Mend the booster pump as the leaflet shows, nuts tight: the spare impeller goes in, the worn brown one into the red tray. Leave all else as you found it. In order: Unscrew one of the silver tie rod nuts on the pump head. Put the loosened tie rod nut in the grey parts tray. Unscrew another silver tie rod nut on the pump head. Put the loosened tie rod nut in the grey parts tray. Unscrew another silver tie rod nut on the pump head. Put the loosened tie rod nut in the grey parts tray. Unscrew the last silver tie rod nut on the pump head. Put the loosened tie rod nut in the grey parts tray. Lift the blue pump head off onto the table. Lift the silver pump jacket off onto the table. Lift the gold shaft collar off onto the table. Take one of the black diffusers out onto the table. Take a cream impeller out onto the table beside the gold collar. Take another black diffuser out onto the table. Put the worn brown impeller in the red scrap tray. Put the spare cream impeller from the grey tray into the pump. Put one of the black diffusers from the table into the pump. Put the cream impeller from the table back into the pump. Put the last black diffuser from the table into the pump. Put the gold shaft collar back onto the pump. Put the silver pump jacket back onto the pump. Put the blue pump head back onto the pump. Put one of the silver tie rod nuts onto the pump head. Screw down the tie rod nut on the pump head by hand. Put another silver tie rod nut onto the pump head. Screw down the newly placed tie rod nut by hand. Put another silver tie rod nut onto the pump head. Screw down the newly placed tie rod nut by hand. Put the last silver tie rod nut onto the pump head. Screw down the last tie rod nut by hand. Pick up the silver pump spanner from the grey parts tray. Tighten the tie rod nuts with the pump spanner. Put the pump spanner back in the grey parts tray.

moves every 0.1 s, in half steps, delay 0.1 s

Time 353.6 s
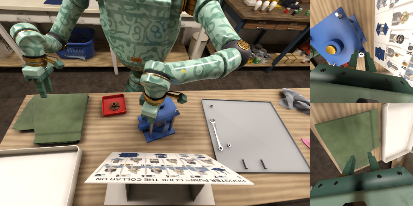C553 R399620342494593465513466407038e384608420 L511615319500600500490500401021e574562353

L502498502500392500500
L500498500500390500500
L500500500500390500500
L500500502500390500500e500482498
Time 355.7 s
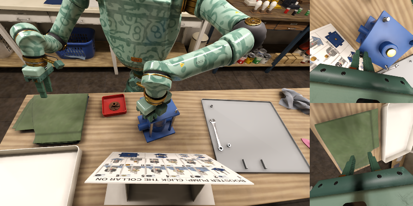C553 R399620342494593465513466407038e384608420 L511615319500600500583500556012e574548352

L500500500500608502500
L500500500500610502500
L498500500500610500500
L498500500500610500500
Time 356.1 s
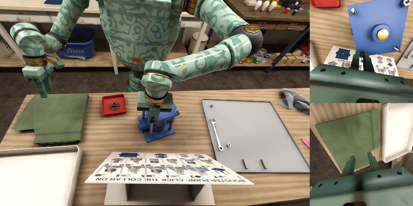C553 R400620342494593465513466407038e384608420 L511615319500600500598500482012e575553352

L498500500500610502500
L498500500500610502500
L496500500500610500500
L496502500500610500500e496532502
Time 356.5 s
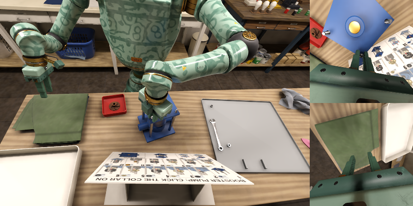C553 R400620342494593465513466407038e384608420 L511615319500600500555500416012e575558353

L496502500502610502500
L496502502502610502500
L496502502500610502500
L494502503500612502500
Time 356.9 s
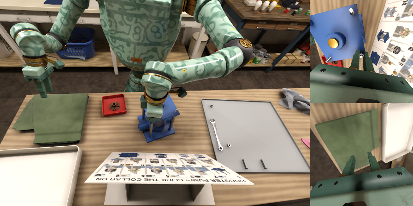C553 R400620342494593465513466407038e383608420 L511615319500600500478500403012e575563354

L494502503500610502500
L494502503502610502500
L496502502502612502500
L496502504500610502500e493532507
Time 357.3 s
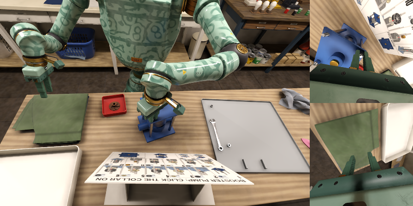C553 R400620342494593465513466407038e383608420 L511615318501600500414500449012e573568354

L496502504500610502500
L496502504502610502500
L496502504502610502500
L496502504502610502500
